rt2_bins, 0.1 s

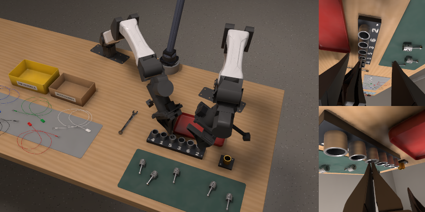R 376 219 54, 22 64 -74, -95 32 0, 4. L 382 359 107, 6 -48 -88, 99 13 0, 75. Camera 1105 586 1017, -61 -35 -71, -52 86 2

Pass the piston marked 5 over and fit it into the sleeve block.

0 128 128 128 128 128 128 254 128 128 128 128 128 128 0
